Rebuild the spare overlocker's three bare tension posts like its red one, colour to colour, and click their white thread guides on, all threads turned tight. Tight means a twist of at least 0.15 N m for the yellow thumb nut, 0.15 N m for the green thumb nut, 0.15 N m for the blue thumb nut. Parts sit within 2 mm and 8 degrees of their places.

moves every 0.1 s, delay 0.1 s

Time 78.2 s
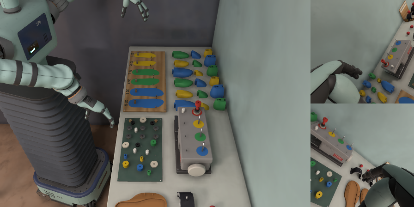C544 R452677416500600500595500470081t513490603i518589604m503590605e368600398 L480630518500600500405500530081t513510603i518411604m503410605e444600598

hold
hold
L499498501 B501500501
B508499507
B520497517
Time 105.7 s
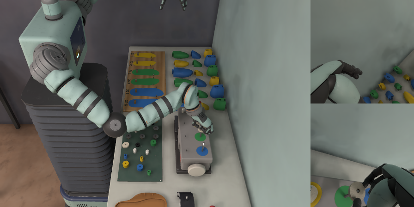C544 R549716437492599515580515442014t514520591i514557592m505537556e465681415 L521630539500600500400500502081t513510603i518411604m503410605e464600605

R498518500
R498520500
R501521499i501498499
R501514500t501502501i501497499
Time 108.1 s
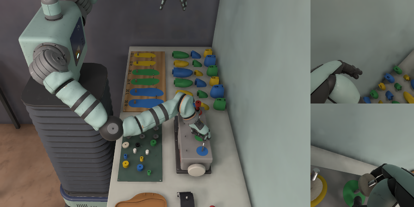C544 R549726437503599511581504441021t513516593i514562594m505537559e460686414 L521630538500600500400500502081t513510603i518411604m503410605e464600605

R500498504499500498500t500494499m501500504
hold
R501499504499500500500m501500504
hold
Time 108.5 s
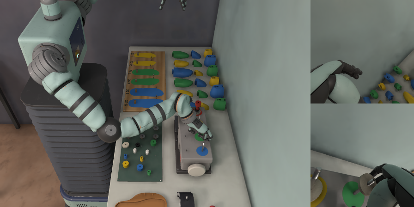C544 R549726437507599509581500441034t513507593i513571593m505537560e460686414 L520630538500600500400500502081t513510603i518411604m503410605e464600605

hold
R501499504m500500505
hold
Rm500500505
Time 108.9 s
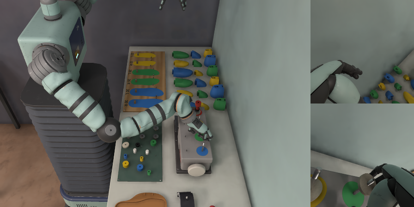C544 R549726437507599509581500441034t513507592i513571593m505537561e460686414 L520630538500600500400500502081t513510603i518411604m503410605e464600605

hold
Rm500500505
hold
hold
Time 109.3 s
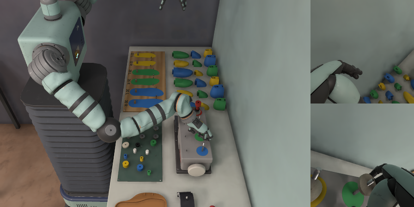C544 R549726437507599509581500441034t513507592i513571593m505537562e460686414 L520630538500600500400500502081t513510603i518411604m503410605e464600605

hold
hold
R501491505
R502482506
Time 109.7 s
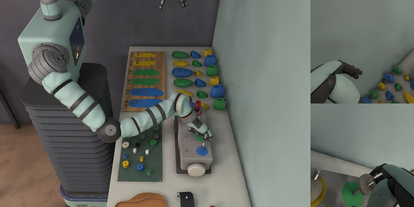C544 R549725437507599509581500441034t513507592i513571593m505536563e460686414 L520630538500600500400500502081t513510603i518411604m503410605e464600605

R502476507498500501500
R502473508m500501500
R501474509
R500477506m500499496
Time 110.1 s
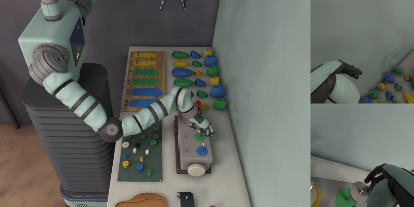C544 R550716438506599509581500441035t513507592i513571593m505538567e463684415 L521630538500600500400500502081t513510603i518411604m503410605e464600605

R498486502m500499496
R498494499m500499496
hold
hold
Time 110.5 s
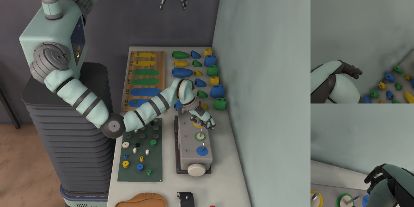C544 R550712440506600508581500441034t513507592i513571593m505537563e463683415 L521630539500600500400500502081t513510603i518411604m503410605e464600605

hold
hold
R499498502
hold
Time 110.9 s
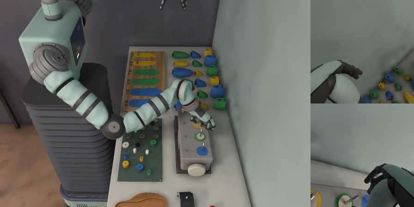C544 R550712439506600508581500441034t513507592i513571593m505537563e463683415 L521630539500600500400500502081t513510603i518411604m503410605e464600605

hold
hold
R492496500500501500500t500503498i501497498
R484496502500503500500t500503500i501497500m500500499e493505495
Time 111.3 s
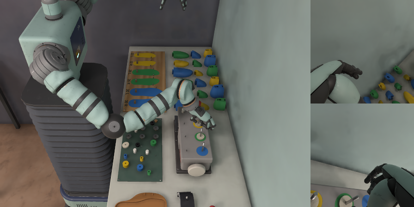C544 R550711439506600508581500441034t513507592i513571593m505537563e463684415 L521630539500600500400500502081t513510603i518411604m503410605e464600605

R469504504501505499500t500504500i501496500m500500497
R455513504501507498500t499500500i499500500m500499500
R449517505501509498500t500502499i500498499m500500499
R447519505502510499500t500502499i500498499m500500498
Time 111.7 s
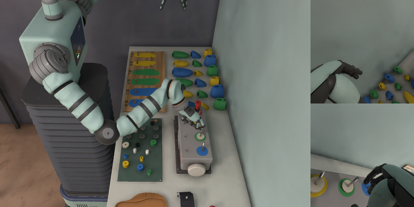C544 R535715441509599508575499434029t513510592i513568592m505536561e451694412 L521630539500600500400500502081t513510603i518411604m503410605e464600605

R448519505502511498500t500503499i500497499m500500497e462528504
R448519506501512498500t500500499i500499500m500500502e460526507
R448519505501513498500i500501500e458525510
R448520505501513498500e455523512
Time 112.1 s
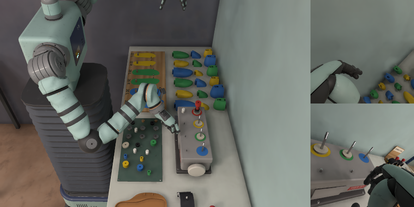C544 R512724443514599509563498422026t513512591i513566591m505536561e432706415 L521630539500600500400500502081t513510603i518411604m503410605e464600605

R448520506501512498500e453520512
R447519506501512498500e452515511
R448520506501512498500
R449522505500511498500e448508513
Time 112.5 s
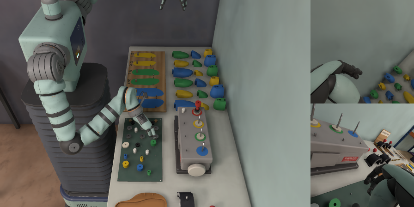C544 R490732446520598508548497412028t513511590i513567591m505537562e411712419 L521630539500600500400500502081t513510603i518411604m503410605e464600605

R451525505500510498500e447505514
R455527505500509498500e453500509
R468526503500506499500e469497502
R483522501500503500500e483497501
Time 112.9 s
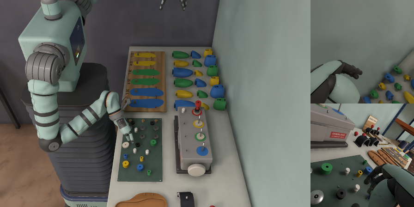C544 R470744448524597505534496406028t513511590i513567591m505537562e392713423 L520630539500600500400500502081t513510603i518411604m503410605e464600605

R493513500e492499501
hold
R499499500
hold
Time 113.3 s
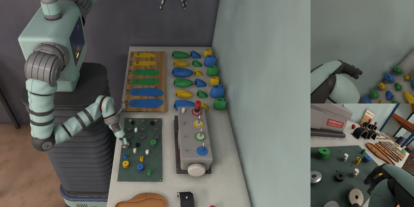C544 R467749448524597505533496406028t513511590i513567591m505537562e390712423 L521630539500600500400500502081t513510603i518411604m503410605e464600605

R499500499500500499500t500502500i500497500
R499511497500500498500t500505500i500495500e495499499
R498521496500500497500e495498498
R498515497t501504500i501495500
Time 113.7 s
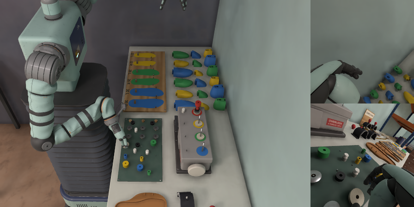C544 R467753448526597504533496406024t513514590i513564591m505537562e389712422 L521630539500600500400500502081t513510603i518411604m503410605e464600605

Ri501495500
R499499500i501495500
Rt500501500i500495500
Rt500498500i500499500
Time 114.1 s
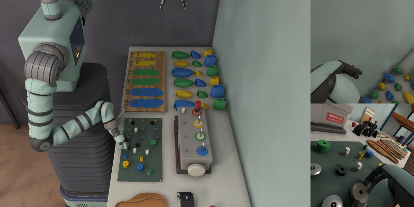C544 R467756447527596504533495406018t514517590i514559591m505537562e388712422 L521630539500600500400500502081t513510603i518411604m503410605e464600605

Rt500501500i500498499m500500499
Rm500500497
R499497500t500504500i500497499
R499488500m500500497
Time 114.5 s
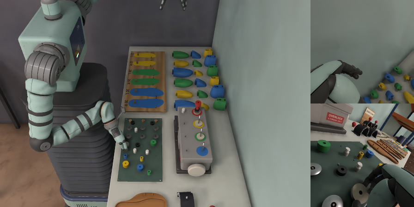C544 R467755447527596504533495406018t514517591i514558591m505537561e388712422 L521630539500600500400500502081t513510603i518411604m503410605e464600605

R501477499t500503499i501496499m500500497
R512469496500498501500t500502499i501497499
R525465492500496501500e520504501
R535467488500494501500i500497500e532504496
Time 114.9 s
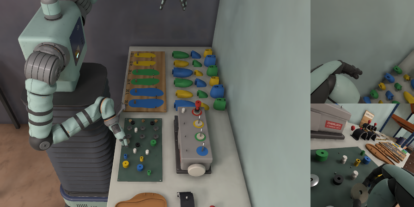C544 R471745446526596505535496406016t514518591i515557591m505537557e392713424 L520630539500600500400500502081t513510603i518411604m503410605e464600605

R541471485499492502500e538503495
R543474485499491502500e541501494
R544474485500491502500e542497491
R543475485499490502500e543493489
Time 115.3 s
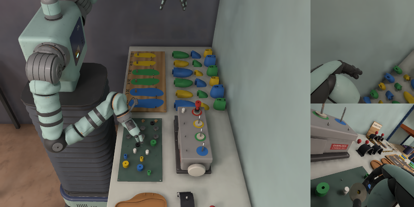C544 R489733440522597508546497411016t514518591i514557592m505537557e409713421 L521630539500600500400500502081t513510603i518411604m503410605e464600605

R543475485499489502500e543489487
R543475485499489502500e543486486
R544475485499489502500t500502499e543482485
R544476485499490502500i501496499e542478484
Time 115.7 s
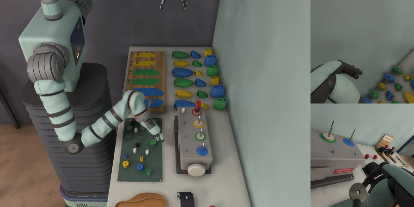C544 R509723433516598509560498420016t514518591i514557592m505537557e428707415 L521630539500600500400500502081t513510603i518411604m503410605e464600605

R544477485499490502500m500500499
R545479485498490502500
R545482484498490502500
R546488484499491501500
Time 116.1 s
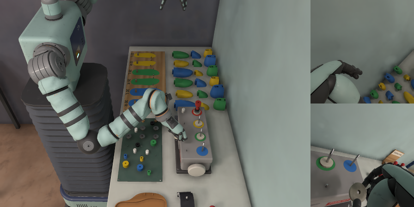C544 R529714426510599509572499431015t514519591i515557592m505537556e446696410 L521630539500600500400500502081t513510603i518411604m503410605e464600605

R545493485499492501500
R536497487499493500500
R525500490499494500500
R512501495
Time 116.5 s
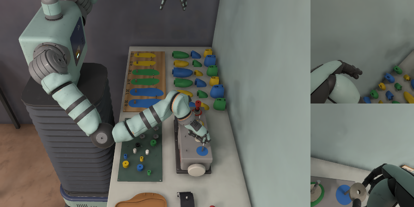C544 R547711420506599509580501440015t514519591i515557592m505537556e457686409 L521630539500600500400500502081t513510603i518411604m503410605e464600605

R502500499499499499500
Ri500497499
Rt500501499
hold
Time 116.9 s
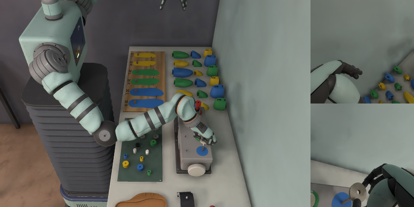C544 R549712419506599509581500441015t514519591i515557592m505537556e457686409 L521630539500600500400500502081t513510603i518411604m503410605e464600605

hold
Rm500500501
R499500500
hold
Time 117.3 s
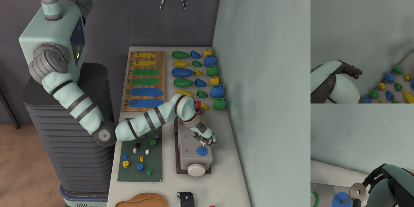C544 R549712419506599508581500441016t514518591i514557592m505537557e457686409 L521630539500600500400500502081t513510603i518411604m503410605e464600605

hold
hold
R499498500503500503500
R500497499506500507500
R500497499507500508500
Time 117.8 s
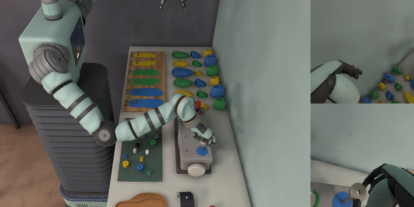C544 R549712419503599512581504441016t514518591i514557592m505537557e459684410 L521630539500600500400500502081t513510603i518411604m503410605e464600605

R499498499506500508500
R499498499504500505500
hold
hold
